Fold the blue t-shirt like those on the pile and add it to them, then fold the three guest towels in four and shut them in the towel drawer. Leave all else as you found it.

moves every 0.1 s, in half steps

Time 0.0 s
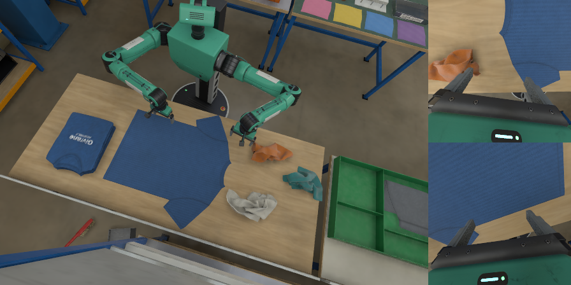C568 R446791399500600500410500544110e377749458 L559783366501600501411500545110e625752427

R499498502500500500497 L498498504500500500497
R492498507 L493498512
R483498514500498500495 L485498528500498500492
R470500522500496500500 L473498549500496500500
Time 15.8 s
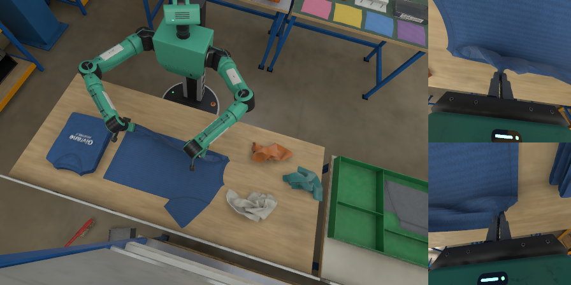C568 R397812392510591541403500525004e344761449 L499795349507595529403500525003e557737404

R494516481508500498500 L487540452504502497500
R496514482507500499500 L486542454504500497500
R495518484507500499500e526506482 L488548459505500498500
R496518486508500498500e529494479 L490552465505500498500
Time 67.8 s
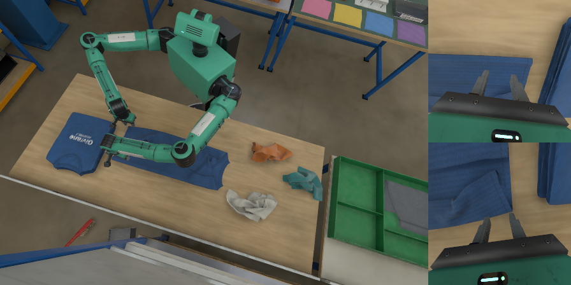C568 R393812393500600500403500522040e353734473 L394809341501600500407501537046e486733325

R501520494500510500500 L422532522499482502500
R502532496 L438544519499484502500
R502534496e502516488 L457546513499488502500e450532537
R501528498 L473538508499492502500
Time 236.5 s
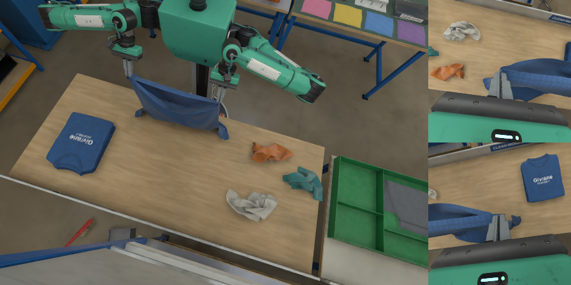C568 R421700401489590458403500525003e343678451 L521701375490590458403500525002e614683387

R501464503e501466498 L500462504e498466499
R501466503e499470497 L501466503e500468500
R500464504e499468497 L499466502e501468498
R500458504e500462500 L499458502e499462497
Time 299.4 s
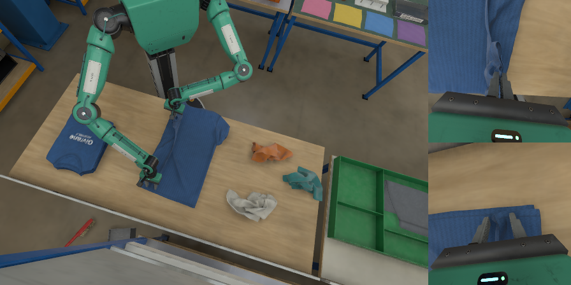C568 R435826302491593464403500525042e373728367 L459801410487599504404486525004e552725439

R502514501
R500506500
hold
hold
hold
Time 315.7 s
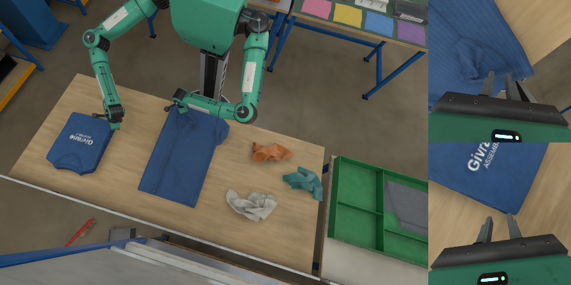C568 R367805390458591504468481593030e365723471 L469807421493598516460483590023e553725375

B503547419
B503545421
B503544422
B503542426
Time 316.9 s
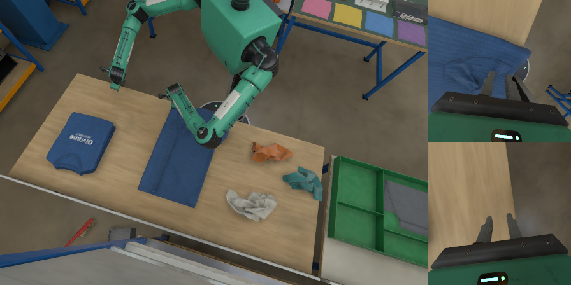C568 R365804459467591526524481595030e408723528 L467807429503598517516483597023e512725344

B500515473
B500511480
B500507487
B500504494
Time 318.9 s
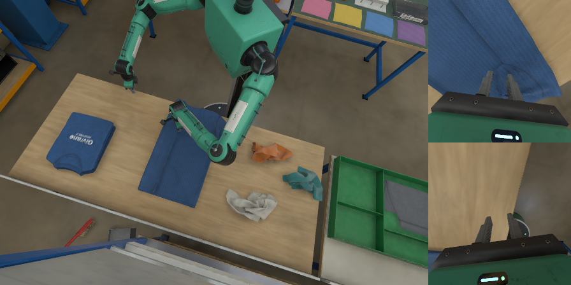C568 R393805454501600503491497600033e417724537 L470806389495600497456500590029e529719323

R559500475491484484500 L509498432490468501500
R561500476489484483500 L509498432490468501503
R561500476490484481500 L512498431492468502500e528488486
R564500473492482482500 L512498431492468502500
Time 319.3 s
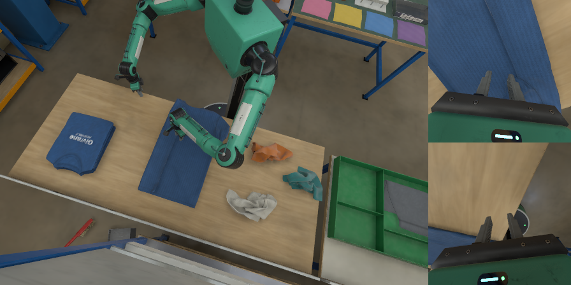C568 R406806448515599497479506598033e418727537 L472806374496599489435505576034e537717319

R573500469493478492500 L512498423494474503500
R584500466494474499503 L515500417494480503500
R589498466495474502500 L518500416495484504500
R588498468496476503500 L519500419495486504500e541480483
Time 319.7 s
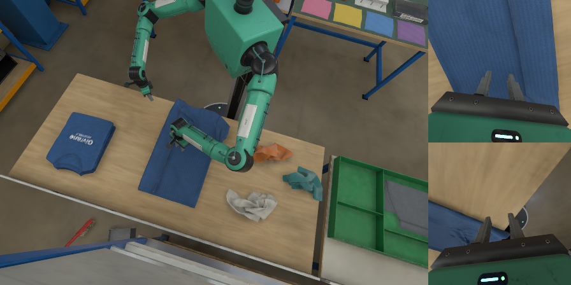C568 R423806441519598495462512592036e419730533 L475806356495599484423507564034e547715315

R588500468498476504500 L519500424495488504500
R590500469498476504500e501514460 L517500427494488506503
R591500470496478503500 L517502432495488504500
R590500469496480503500 L517502432495488504500
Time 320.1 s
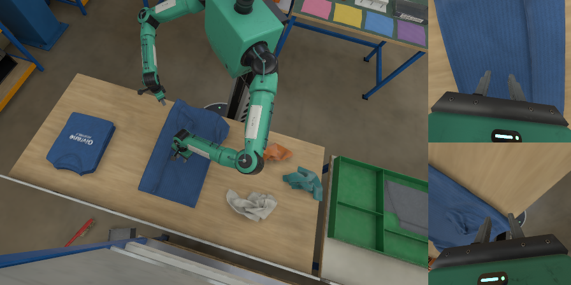C568 R440806435517598497447512584036e420734526 L478807341494598481418506557037e556711312

R589500471496480503500 L517502434495488504500
R590500472496478503500 L517500439495488504500
R590500472495478504500 L516500441495488504500e521488495
R590500472497478505500 L517502443495488504500
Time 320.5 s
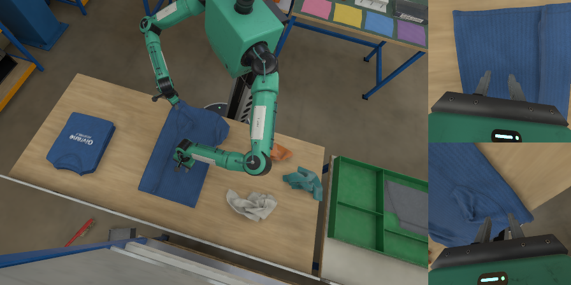C568 R462807427515599496433513573036e423739515 L482808325493597477412505548037e563709311

R589500473498478504500e515520438 L518502446495488504500
R591502474496478503503e518520437 L519502449496488503500
R589500475496480503500e523520437 L517502452496490503500
R589500475498482504500 L516502454496492503500
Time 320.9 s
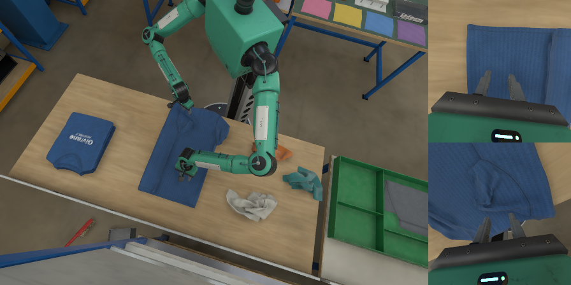C568 R481807421513599497422512561039e427744502 L486809313493596474409504540037e568707310

R590502476500482504500 L518504455496492503500
R590504476500482504500 L516506458496492503503
R589502475498484504500 L515506460498494504500
R590502476499482502500 L515506460498494504500
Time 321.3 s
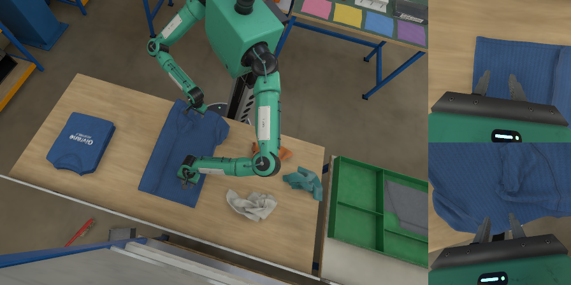C568 R501808415510599498414510550039e436749487 L489811303492596471406503535040e572707310

R590504476498482504500e547512430 L516506461496494503500e505496498
R589504478498482504500 L515508465496494503500
R589504478498482504500 L514508466498492504500
R589504478498482504500 L514508469498492504500
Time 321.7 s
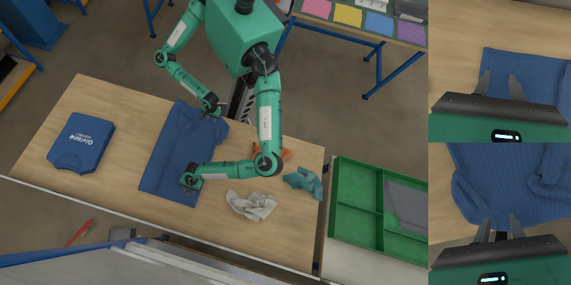C568 R520809409508600498408508538039e448752472 L493813295492595469405502530040e573707310

R584504479498484504500 L515508472496494503500
R576504482500486504500 L514508478496496503500
R562502486499488502500 L510506485498496504500
R546500491499492502500 L507502490499496502500
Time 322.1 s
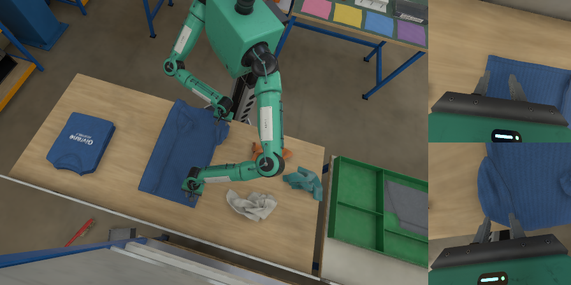C568 R537811405505600499404505527039e461754461 L495815289491594467403500526040e575707311

R524500497500496500500
Re502494492 L499498502
hold
hold
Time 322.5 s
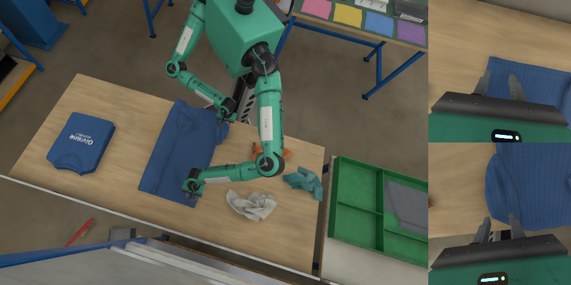C568 R540811404505600499403505525039e463754459 L495816288491594467403500525040e575708311

hold
hold
R500498504
L500496504
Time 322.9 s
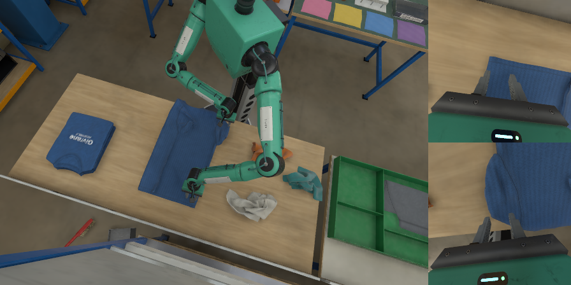C568 R540811404505600499403505525039e463754459 L496816288491594467403500525040e575708311

R500500504
hold
L501496503
hold
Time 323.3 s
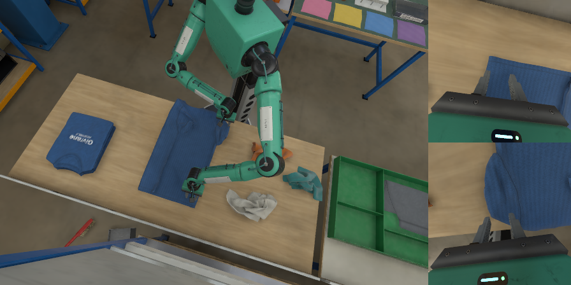C568 R540811405505600499403505525039e463754460 L496815289491594467403500525040e575707311

R503502504499500502500 L503502499500500500497
R504512505 L503510495
R508524507500500504497 L506520489500500500495
R511538506501500507500 L506532485
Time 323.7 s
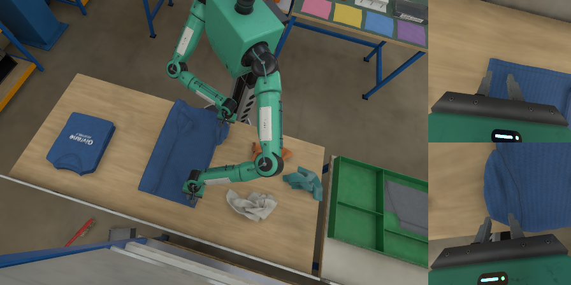C568 R541815405503600499403503525036e464755460 L496819286492594467403500525032e574709311

R509546505502500505500 L506540485
R505550507503500504500 L502542488e477520506
R500544504 L499536493e475518505
R500532504499500502500 L496524498
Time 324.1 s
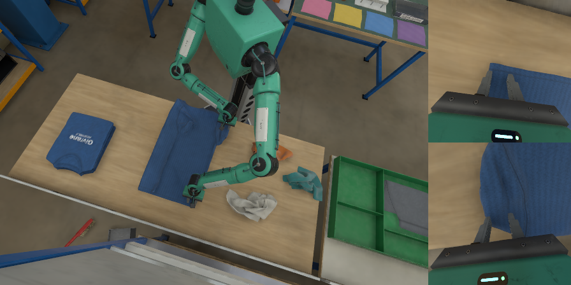C568 R542825406500600501403500526036e468758460 L496828284491594468403500525032e570713312

R501518503 L500512500
L502502501497500501497
R501500503
L501498503500500500500
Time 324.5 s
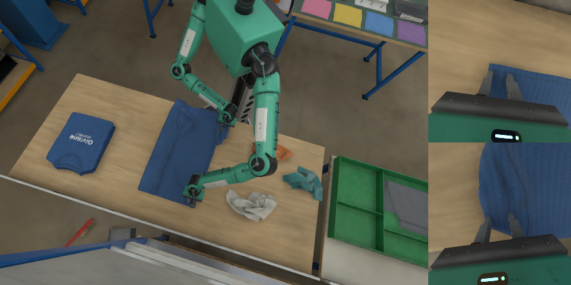C568 R542827406500600500403500526036e469758461 L497829283491594467403500525029e569714312

hold
hold
hold
hold
R501502503 L501498503500500500503
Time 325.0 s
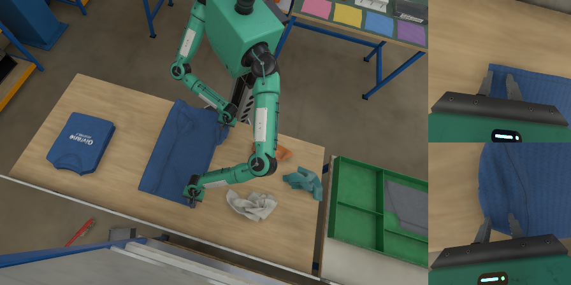C568 R542827406500600500403500526036e469758461 L496829283491594467403500525029e569714312

R501504503 L501500503
R501504503 L499502502500500500497
R501504503 L500502500
R501504503500500500497 L500502500
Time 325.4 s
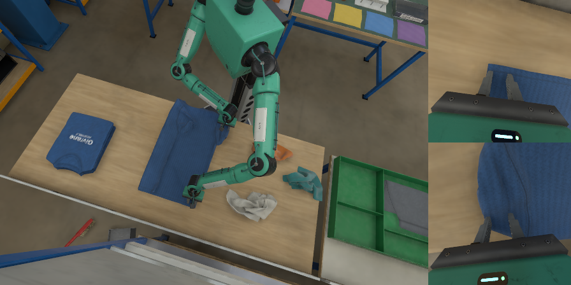C568 R542828406500600500403500526036e470759461 L496830283491594467403500525029e569715312

R501504503500500500496 L502502501
R502504501 L502502501
R502504501498500499503 L502502501
R501504503 L502502501500500500503
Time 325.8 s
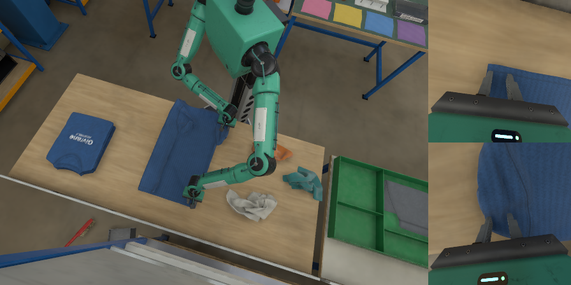C568 R542829406500600500403500525035e470759461 L496831283491594467403500525029e568715313

R499504502
hold
L502502501498500499497
hold
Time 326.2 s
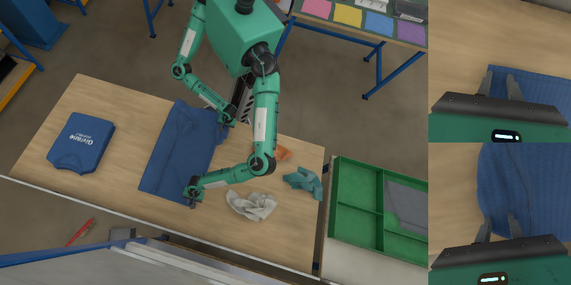C568 R542830406500600500403500525035e470759461 L496831283491594467403500525029e568715313

hold
hold
hold
R501502503502500501493 L502502501500500500496
R498502504 L501502503
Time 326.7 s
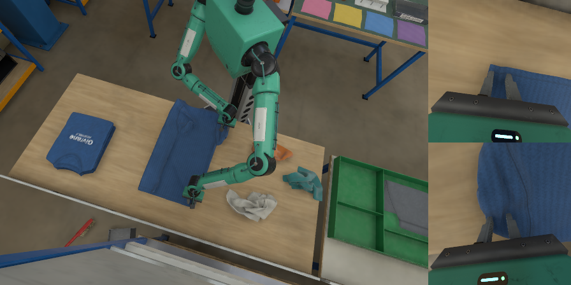C568 R542830406500600500403500525028e470759461 L496831283491594467403499525025e568715313

R494502503500500500494 L499502502500500500495
R491504504 L496502503
R491504504499500502494 L495502504498498499495
R491504504 L495502504
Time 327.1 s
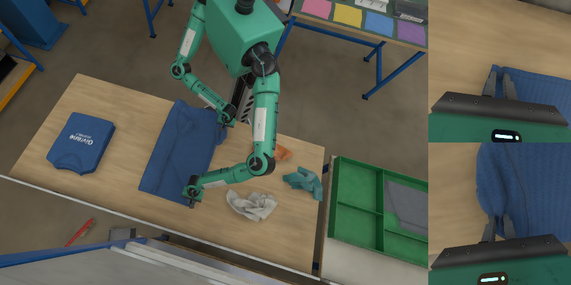C568 R541830406501600500403501525017e469759462 L495831283491594467403499525015e568716313

R491504504502500501494 L496502503501500498495
R490504506 L494504503
R490504506499500502495 L495504504500500500495
R491504504499500502495 L494502506500500500495
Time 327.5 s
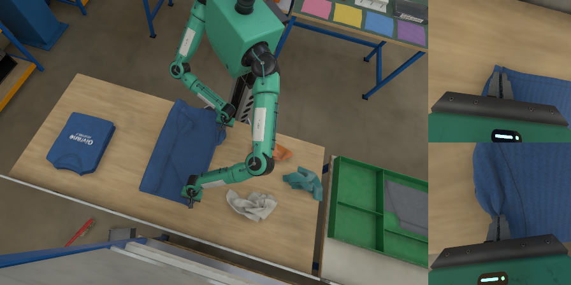C568 R540830407501600500403501525003e468759463 L494831283491594467403500525004e567716313

R491504504 L494502503
hold
R494504503 L498504504
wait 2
L498502504
hold
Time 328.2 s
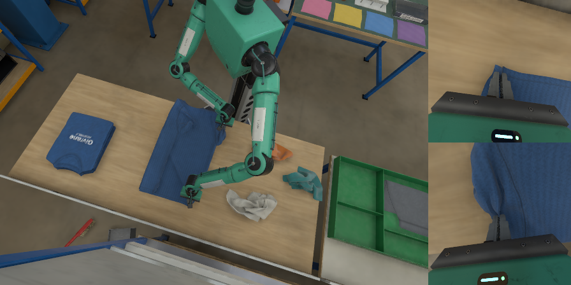C568 R539830407501600500403501525003e467759463 L493831283492594467403500525004e566716313

hold
hold
R495494502501500498500 L501498503498500499500
R494482503500500496500 L498492504497498496500
R491468504498500492500 L496484503497496494500
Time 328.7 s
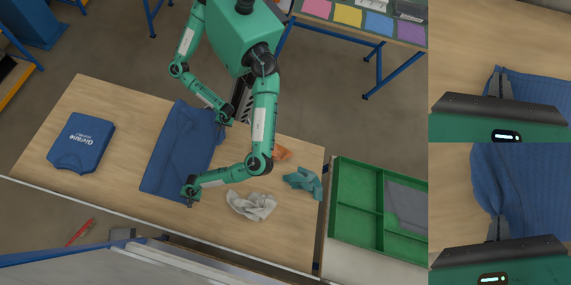C568 R538829407502600500403502525003e465759464 L493831284492594466403501525004e565716313

R487456507496500491500 L495478504496496491500
R484452509497500489500 L494474506493496487500
R479452509498500487500 L492474507493496487500
R472456510496500486500e453482524 L487476507494494490500
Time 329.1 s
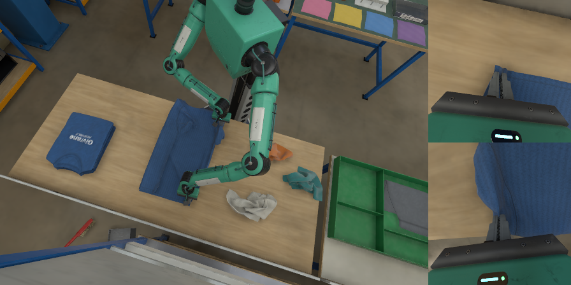C568 R535820408509600498404510525003e457757468 L492826284501593463403509522004e562715313

R467460511496500486500 L485478508494494490500
R461464513498500487500 L483480507495496488500
R458468514497500489500 L482480508495496488500
R457472513497500489500 L480482507494496490500
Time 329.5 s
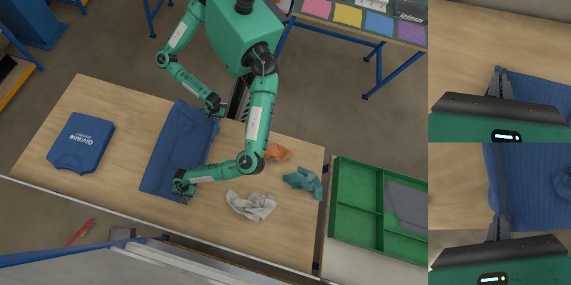C568 R526810410520598495405521525003e447753475 L487822285511591459403519517004e556715314

R456476515498500487500 L480484507494496490500
R453478515497500489500 L480486507494494490500
R453482515497500489500 L479486509496494491500
R452492517497500489500 L479490509496496491500
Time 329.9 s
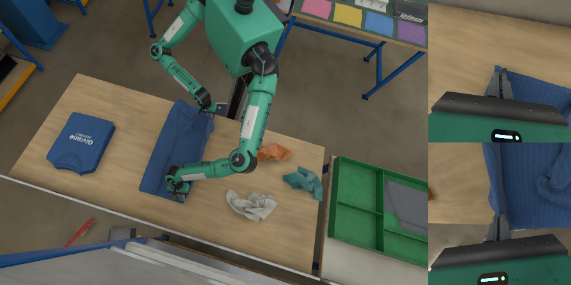C568 R517806412527596493407528524003e438750485 L483820286518588456404526513004e548716315

R450498516497500489500 L477492508494496490500
R448502517498500487500 L477496508494494490500
R448502515498500487500 L477496508494494490500
R450504516497500489500 L479498509494496490500
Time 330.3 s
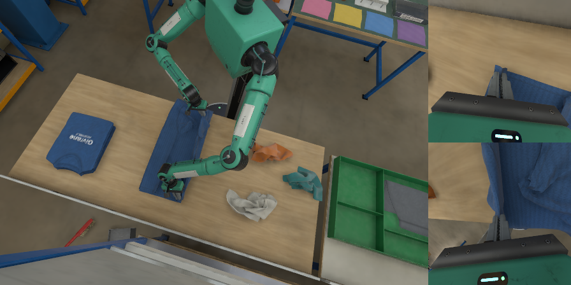C568 R504806416537593491410538523003e432747497 L478819287527584454406534508004e539718319

R451508515495500488500 L479498509494496490500
R453518515496500486500e483488543 L482502508495494488500
R457526516498500487500 L482506508493494487500
R464534512496500486500 L484512505492494489500
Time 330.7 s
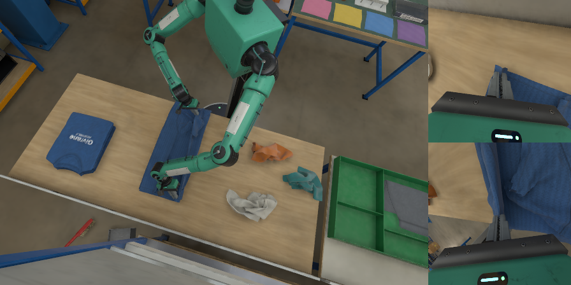C568 R494809419545588488414547522003e428745506 L473820289536580452410543503004e529721324

R471540512496500486500 L485514506492494489500
R477540508496502486500 L490514506493494487500
R485540506495502488500 L494512506494494490500
R491534504496500491500 L498510504495496493500
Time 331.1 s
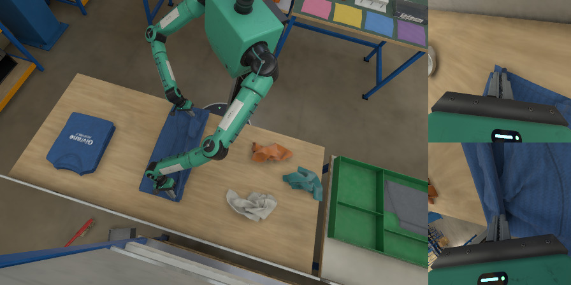C568 R488819420554583486420556521003e430748512 L471823289545574450414550496004e520727332

R495524504498500495500 L501508503496498495500
R499512502499500497500 L501504503499498497500
hold
hold
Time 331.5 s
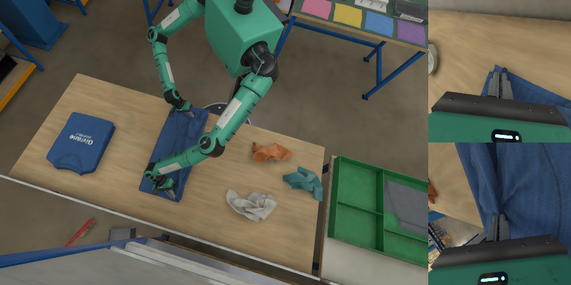C568 R488822420557581485422559520003e431750513 L470825289548572450415552494004e517729335

hold
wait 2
R501500503 L501498503
R501502503 L499500502
R499506502 L498502504
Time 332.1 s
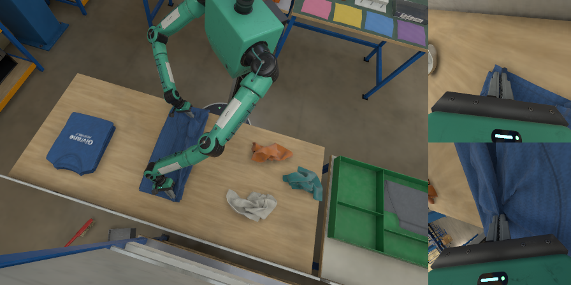C568 R487823421557581485422559520003e432750513 L470825289548572450415552495004e516729336

R499506502 L498504504
R501504503 L498502504
R501504503500500500521 L498500504500500500520
R499502502
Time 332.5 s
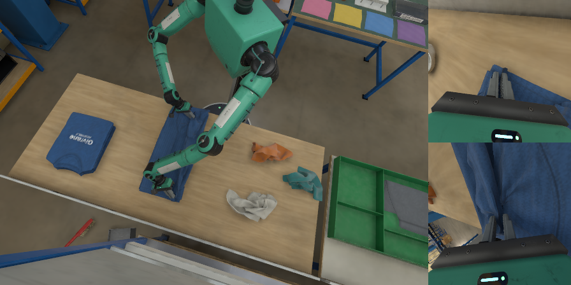C568 R487824421557581485422559521024e432750513 L469826290548572450415552494016e515730338

R496498503 L501498503
R496498503 L498498504
R496500503 L497498505
R496500503 L497496505
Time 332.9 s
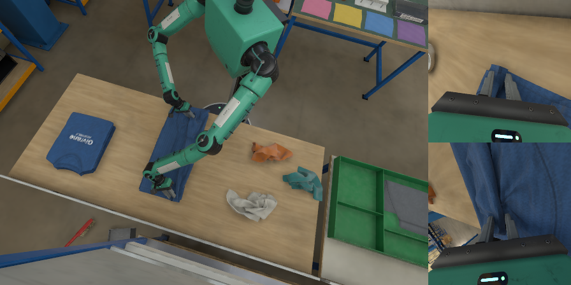C568 R486824421557581485422559520024e432750513 L468827290548572450415552495024e514730339

R495496504 L498494504
R493486505 L491486509
R485476506 L484478516
R476464507 L479466525e485480499
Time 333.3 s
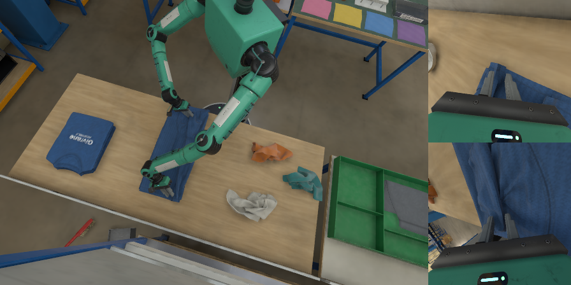C568 R483820422557581485422559521024e430749514 L465824292548572450415552495024e513729339

R469454511 L478456529499502502500
R467452510502500508500e470464504 L487454527504504509500
R465456506505500516503 L502460526508508518503
R467460498506500519500 L513464523510512524500
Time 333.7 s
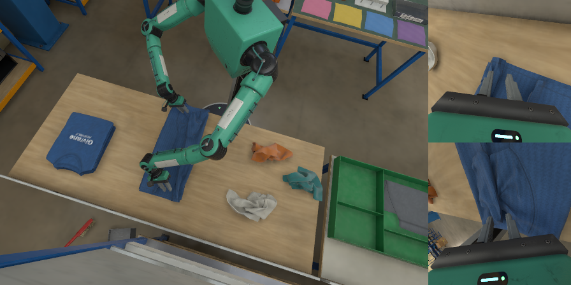C568 R476811423550585487417552522027e425741516 L463815298538578451410544501027e519721330

R468464492506500522500 L516466520512512525500
R466466486506500523500 L517470518513512525500
R467470482506500522503 L518474517513512525500
R471476478507498520500 L522480514512512525500
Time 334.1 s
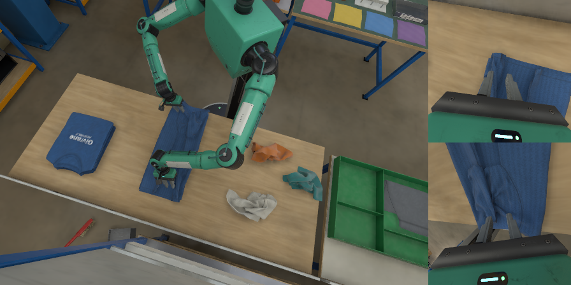C568 R468804419535593491410537524030e420735511 L466809302518588456404526513027e536715318

R475482475506498519500 L524484511511512522503
R480488478503500515500 L526490507509510516500e554484479
R486494483502500513500 L520494504507506513500e537486486
R492498493 L512496504
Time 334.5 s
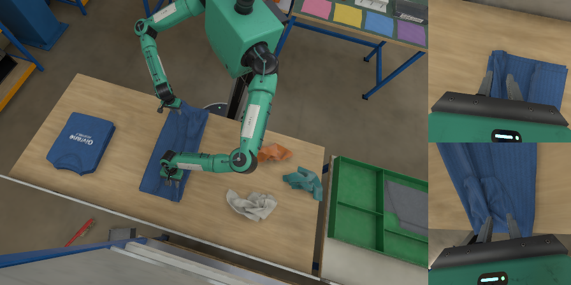C568 R464802414525597494406526524030e419732503 L471807303505592460403513520030e549711313

L503496504501500503500
L500496504
R501498503
hold
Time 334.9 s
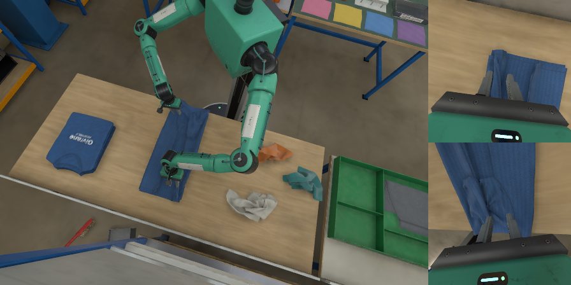C568 R464802414525597494406526524030e419732503 L471807303504592461403513520030e550710313

hold
R493496501499498502500 L494496506501506498500
R484494500499496502500 L489492512502514496503
R473490499499494502500 L481486519502522496500
